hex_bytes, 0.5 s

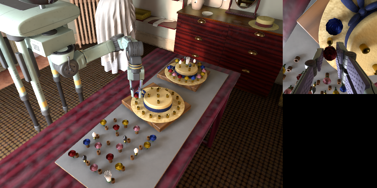R -21 711 881, 1 99 -17, 100 0 9, 24. Base. Camera 1639, 1 63 78, 100 -1 0

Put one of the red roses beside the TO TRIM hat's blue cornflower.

82A8008FA800800800D42800800800
